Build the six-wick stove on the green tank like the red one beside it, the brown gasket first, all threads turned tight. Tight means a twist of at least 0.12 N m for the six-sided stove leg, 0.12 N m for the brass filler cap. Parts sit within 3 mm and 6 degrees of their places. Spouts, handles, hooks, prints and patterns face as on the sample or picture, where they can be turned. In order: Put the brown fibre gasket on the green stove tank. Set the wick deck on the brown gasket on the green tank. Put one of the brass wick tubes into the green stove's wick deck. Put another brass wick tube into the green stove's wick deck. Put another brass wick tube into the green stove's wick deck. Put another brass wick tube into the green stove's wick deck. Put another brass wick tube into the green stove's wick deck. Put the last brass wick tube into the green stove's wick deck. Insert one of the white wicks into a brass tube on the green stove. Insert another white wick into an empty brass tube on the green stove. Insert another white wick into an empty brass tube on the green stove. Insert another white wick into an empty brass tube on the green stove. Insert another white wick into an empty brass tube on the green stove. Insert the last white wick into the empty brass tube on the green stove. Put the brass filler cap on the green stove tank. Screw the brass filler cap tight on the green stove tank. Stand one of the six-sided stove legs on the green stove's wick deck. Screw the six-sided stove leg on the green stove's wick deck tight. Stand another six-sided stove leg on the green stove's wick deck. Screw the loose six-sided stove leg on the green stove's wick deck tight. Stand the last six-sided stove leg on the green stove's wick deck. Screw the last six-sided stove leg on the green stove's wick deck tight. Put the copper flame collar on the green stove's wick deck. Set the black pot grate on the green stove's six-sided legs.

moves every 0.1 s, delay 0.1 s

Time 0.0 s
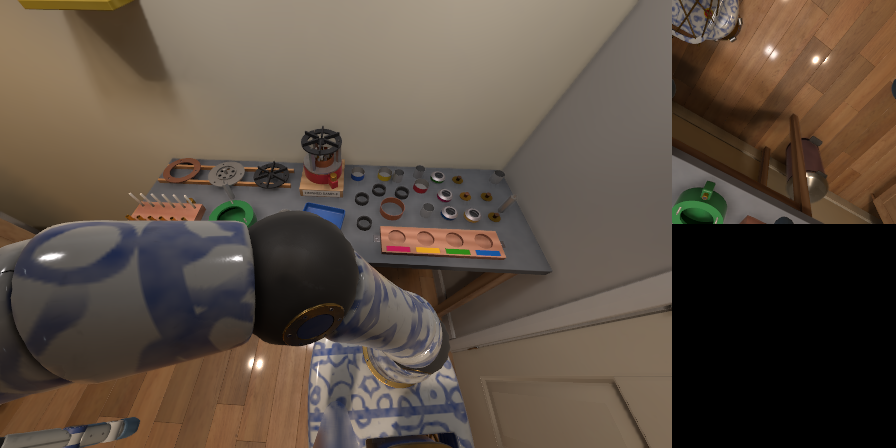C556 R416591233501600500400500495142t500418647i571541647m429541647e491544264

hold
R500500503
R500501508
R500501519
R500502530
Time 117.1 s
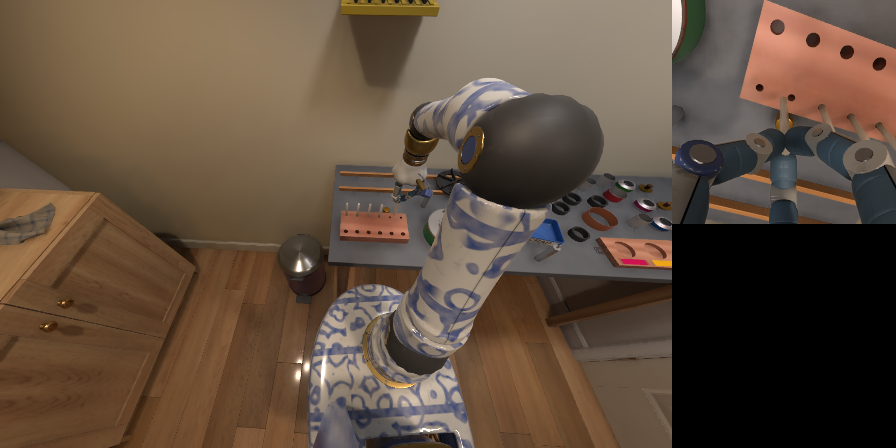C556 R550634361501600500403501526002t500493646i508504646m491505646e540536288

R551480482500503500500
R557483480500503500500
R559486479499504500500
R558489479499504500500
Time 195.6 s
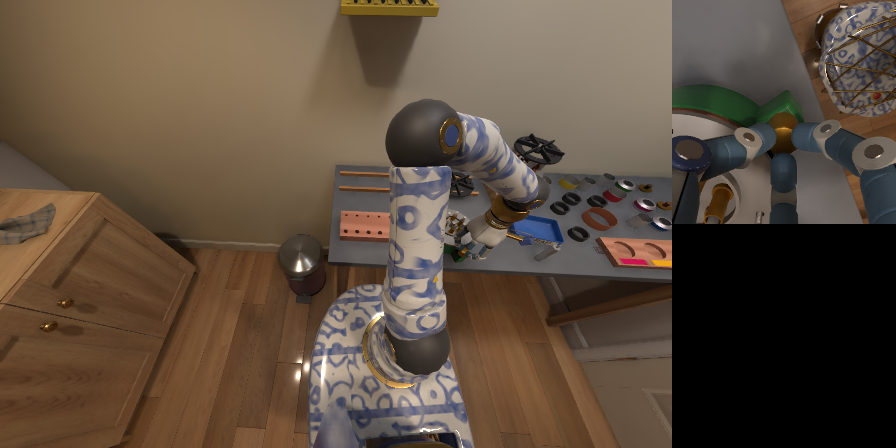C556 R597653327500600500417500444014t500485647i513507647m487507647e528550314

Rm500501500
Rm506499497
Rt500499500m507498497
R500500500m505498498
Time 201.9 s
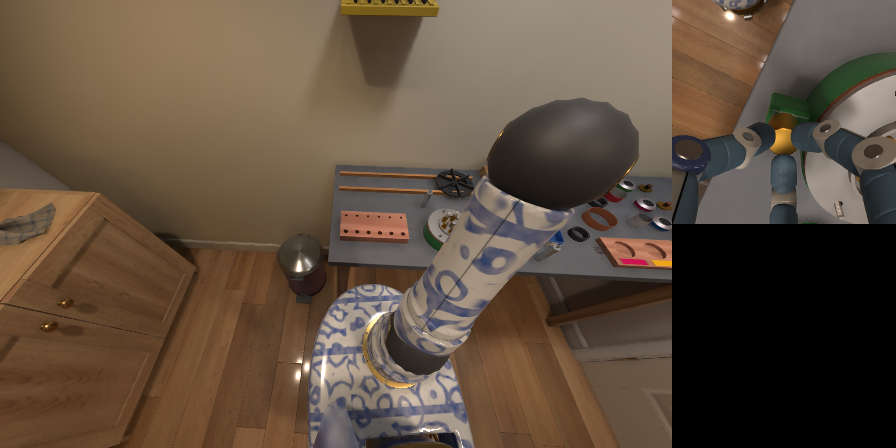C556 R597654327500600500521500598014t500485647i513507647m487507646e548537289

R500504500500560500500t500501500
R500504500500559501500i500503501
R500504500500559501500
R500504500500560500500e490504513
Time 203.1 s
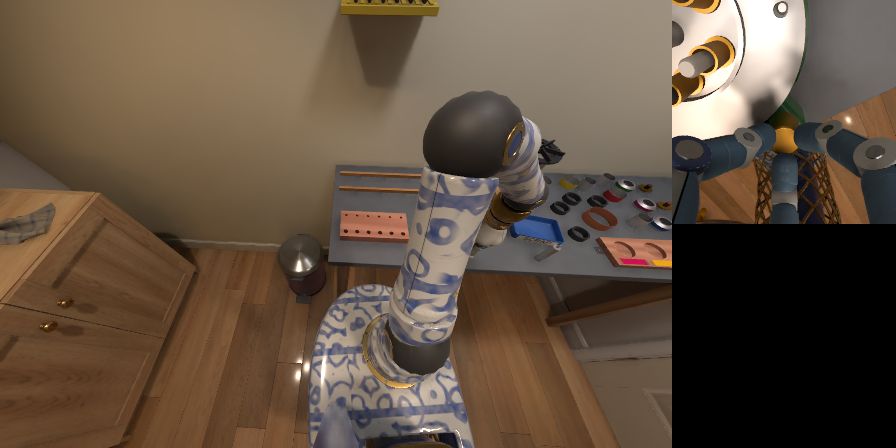C556 R597654326500600500537499407014t500485646i513509647m488507646e536542303

R500504501500560500500m497501502
R500504501501559500500i499500500
R500504500501557500500
R500504500500550500500t500501501
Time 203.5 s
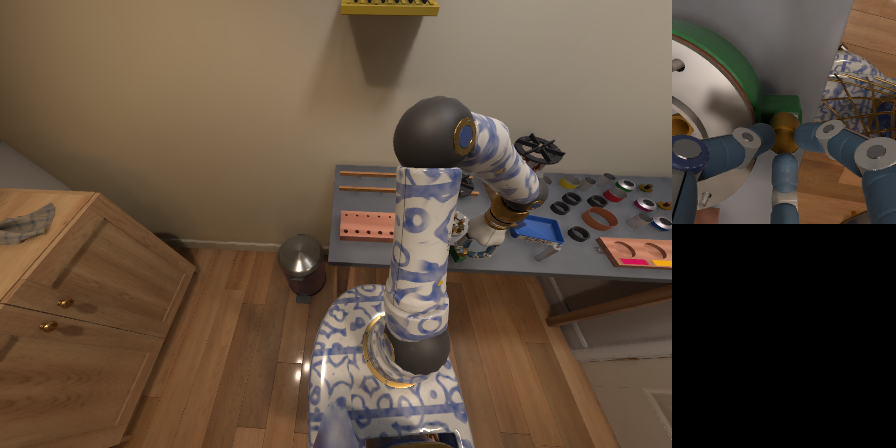C556 R597654327500600500455500411014t500485646i514509647m488508646e530547311

R500504501500539500500i499499500
R500504501500526500500i499499499m496501502
R500504500500514500500
hold
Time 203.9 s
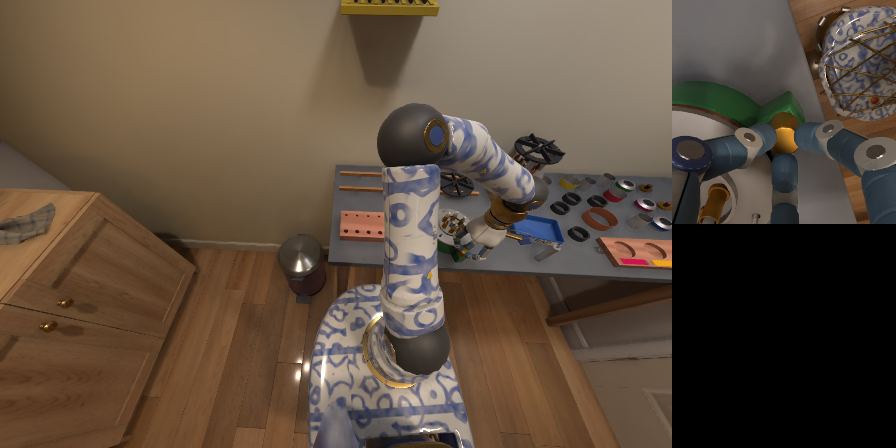C556 R597654327500600500419500442014t500486647i513509647m488508646e526553317

Ri499498499
hold
Ri498498499
R500500500500500500500t500499500m495500503
Ri498498500
hold
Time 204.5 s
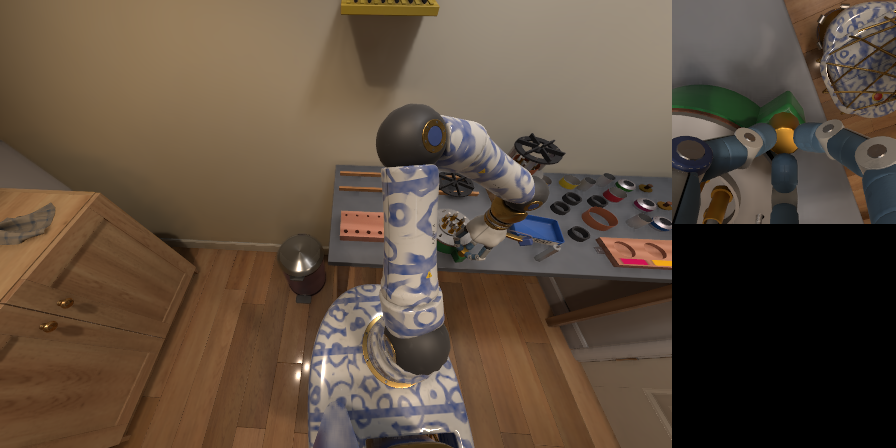C556 R597653326500600500418500443014t500485647i513508646m486508647e525553317

Rm502500499
Rm504500498
R500500500500500500500
hold
Rt500501500
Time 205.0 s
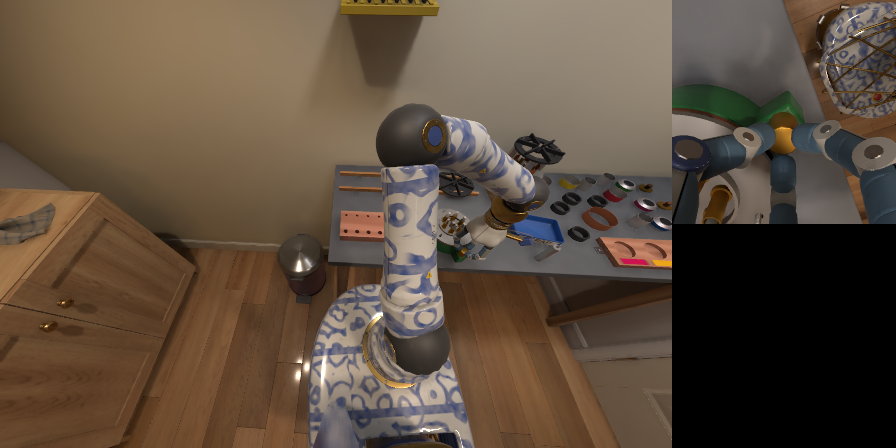C556 R597653326500600500418500443014t500485647i512507647m486508647e525553317

hold
R500500500i500499500
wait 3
Rt500498499i502500499m499501499
Rt500497499i503501499m498501499
Rt500496500i504502500
Rt500498500i502502500
Ri501501501
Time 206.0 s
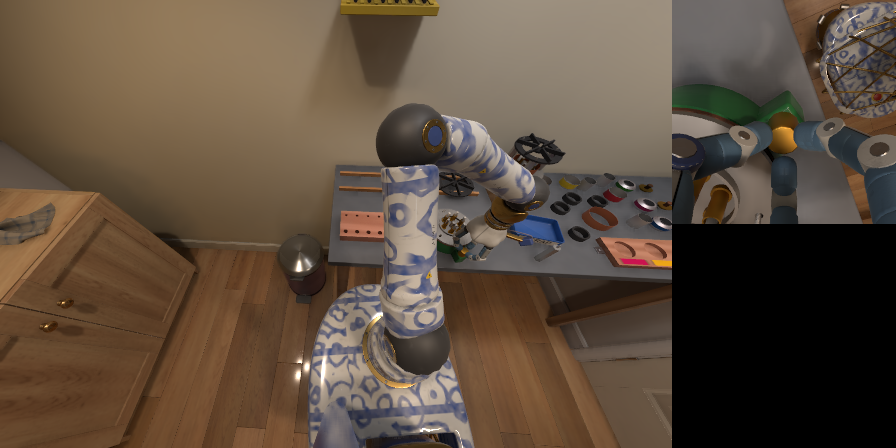C556 R597653326500600500418500443019t500482646i515508646m485509646e525553317

R500498500
R500497501500499500500t500502500i498499500m502499500
R500497501500490500500t500503499i495498498m504497498
R500498501500478500500t500513494i483491490m517490490
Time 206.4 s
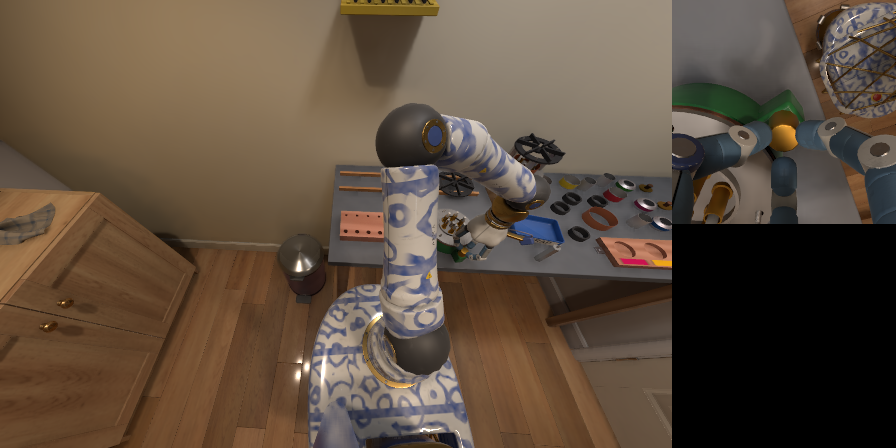C556 R597653326500600500419500442018t500483646i515508647m485508646e525553317

R500499500500464500500t500501500i499500500m501500500
R500500500500453500500t500508497i490494495m510494495
R500500499500448499500t500495504i506504505m494504505
R500499500500446499500t500502499i496498498m503498498
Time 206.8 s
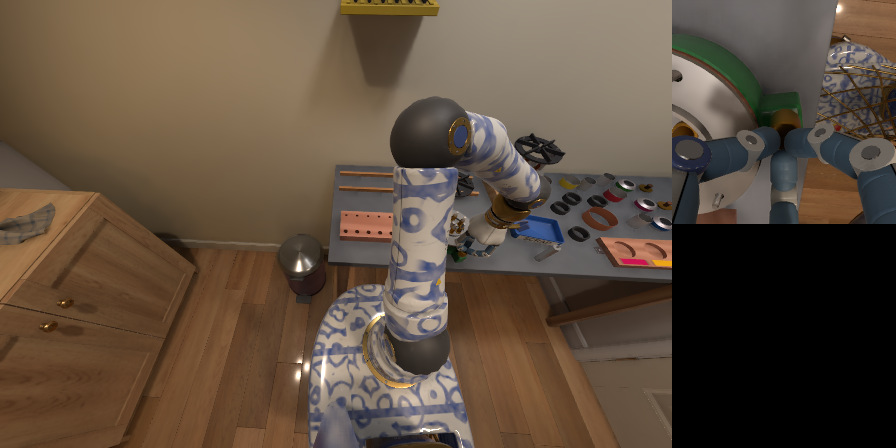C556 R597652327500600500462500407001t500490644i507504643m493504643e528548311

R500499500500446499500t500495503i506504504m494504504
R500500500500446500500i504503502
R500500499499446500500m495503503
R501499500500445500500
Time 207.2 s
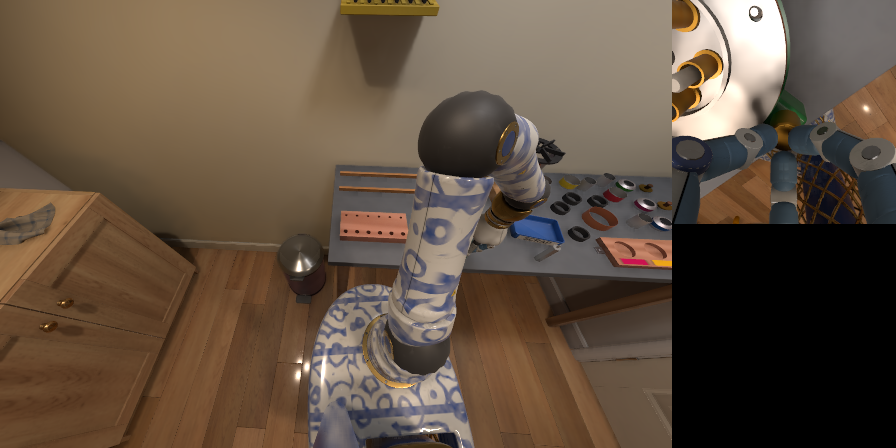C556 R597652326500600500539500408011t500486646i511507646m489506646e534542303

R500499500500445500500
R500499500500446500500i501500500
R500500500500446500500
R500500500500446500500
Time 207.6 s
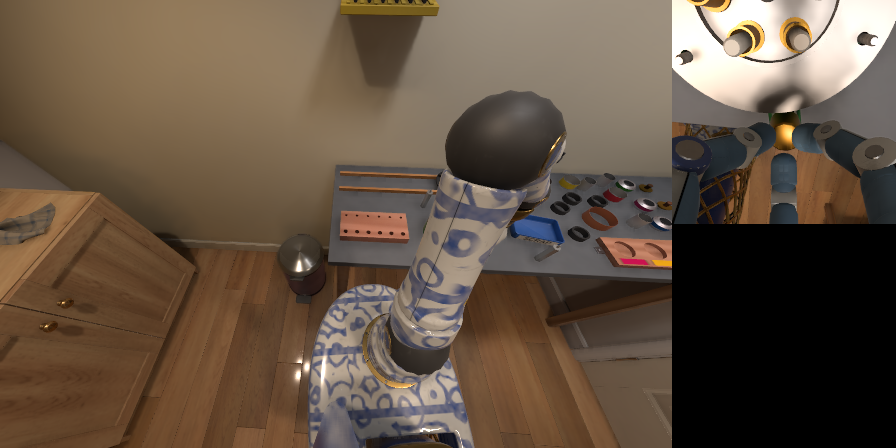C556 R597652326500600500593500464013t500485647i513508647m487507647e540539296

R500500500500445500500
R500500500500446500500
R500499500500446500500
R500499500500445500500
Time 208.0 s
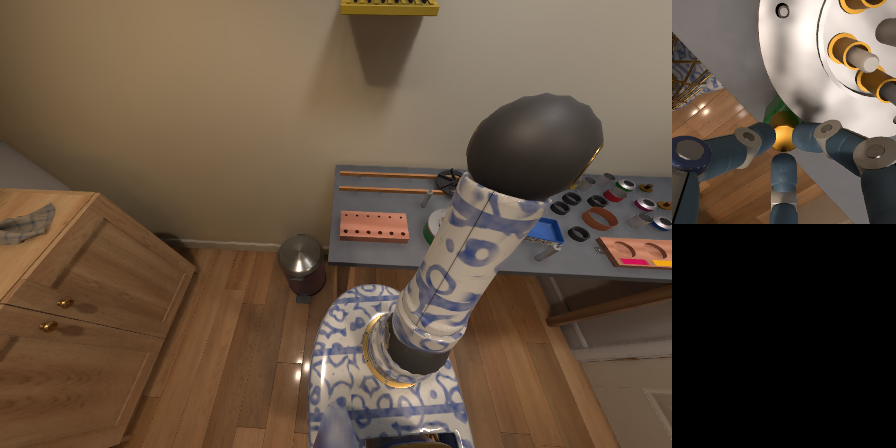C556 R597652326500600500591500541014t500485647i513507646m487507647e544538292

R500500500500445499500
R501500500500446499500
R500500500499446500500
R500500500499446500500
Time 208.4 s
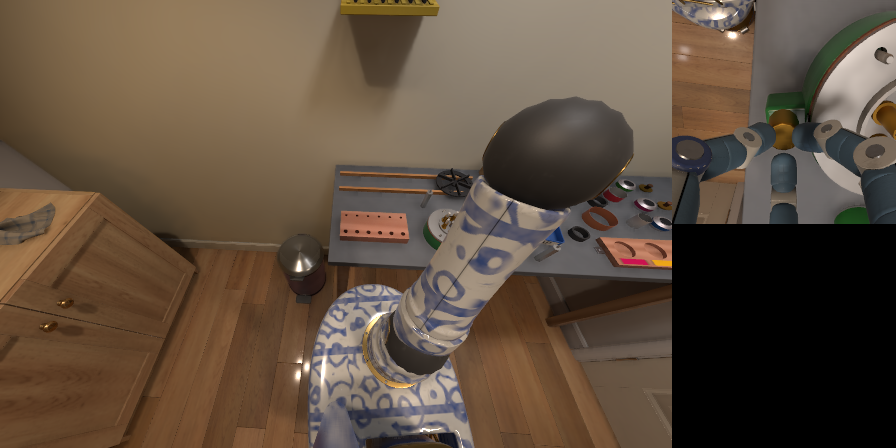C556 R597652327501600500534500594014t500485647i513507646m487507647e546537289

R500500500500446500500
R500499500500445500500
R500499500499447500500
R500500500499450500500
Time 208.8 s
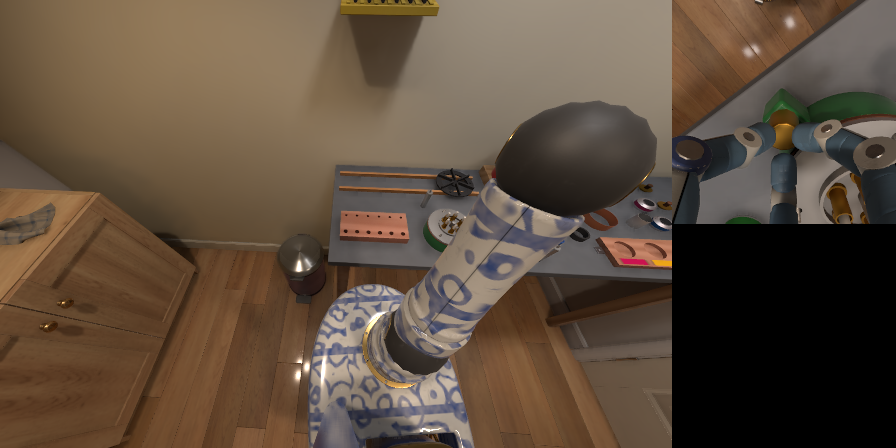C556 R597652327500600500456500590014t500485647i513507646m487507647e549536287

R500501500500461500500
R500502500500473500500
R500505500500486500500
R500507500
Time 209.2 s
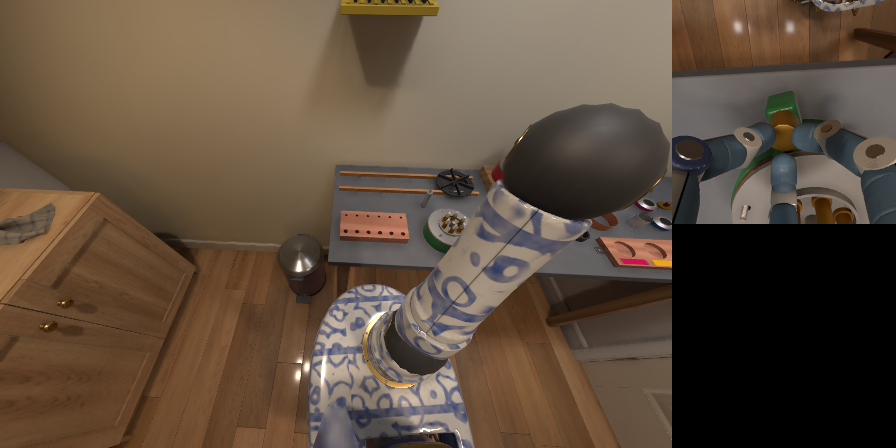C556 R597653327500600500418500557014t500485647i513507646m487507647e550536286

R500505500500503500500
R500503499500508500500
R500503500500520500500
R500503500500534500500
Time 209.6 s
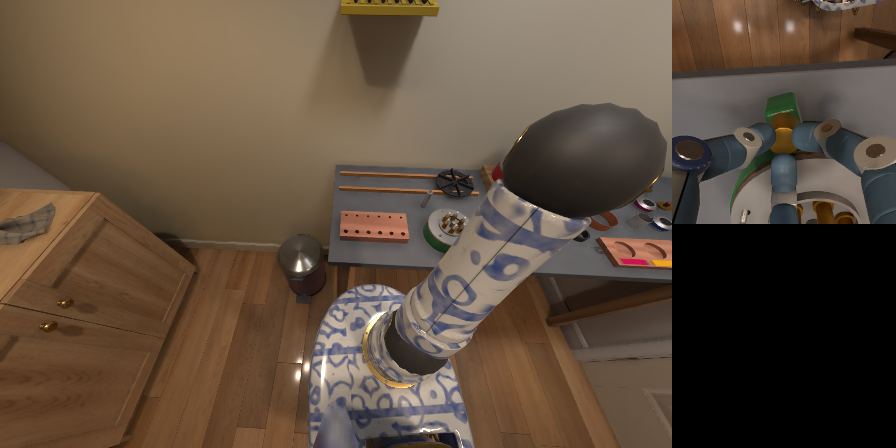C556 R597654327500600500422500562013t500485647i513507646m488507646e551537286

R500503500500547500500
R500503500500555500500m499501501e493502509
R500503500500559500500i499501501
R500503500500560500500t500500499m498500501
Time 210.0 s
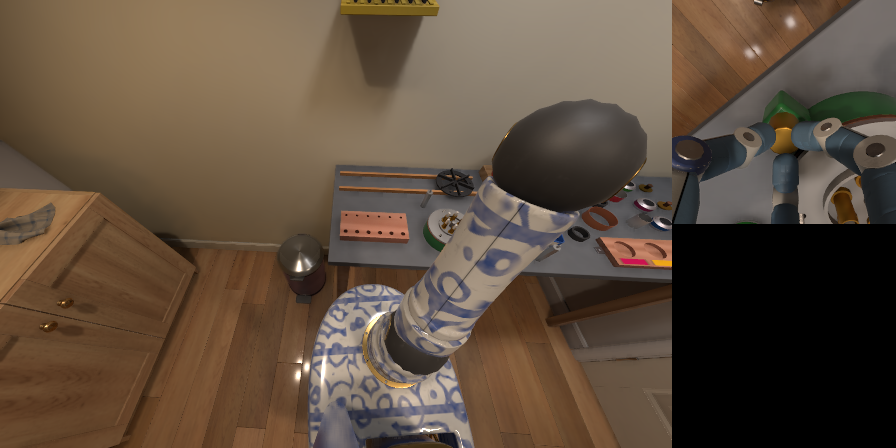C556 R597654327501600500479500598014t500485647i514506646m488509646e549537288

R500503499500561501500t500501499
R500503500501561501500m497498500
R500502500501560500500m498497500
R500502500500559500500t500501500i497503500
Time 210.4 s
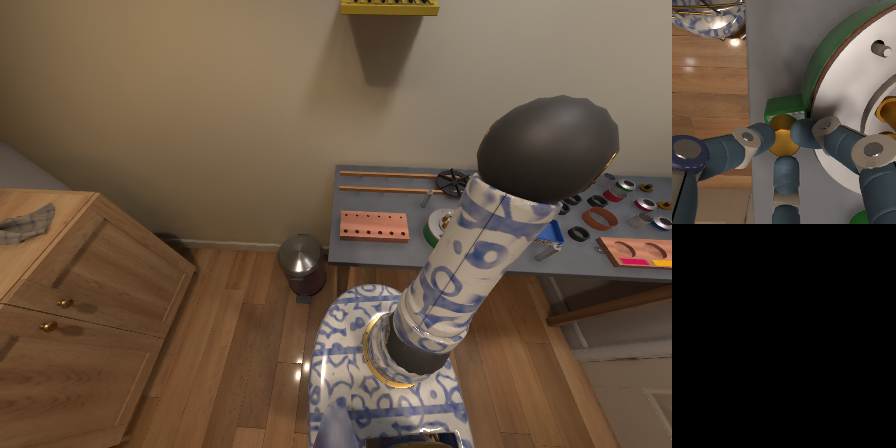C556 R597654327500600500561500580016t500485646i514505647m486510647e546538291

R500503500500552500500i497504500m500497500
R500503500500543500500i496505500m501497500e492504512
R500502500500528500500i497506500m502497499
R501503500500516500500i497507500m503497499
